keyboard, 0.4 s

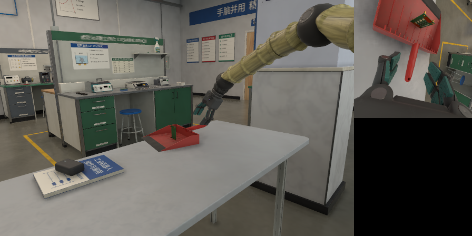R 120 267 1178, -47 83 32, -39 -52 76, 69. Camera 375, -1 22 98, 100 3 0

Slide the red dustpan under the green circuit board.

> a3 f7 w2
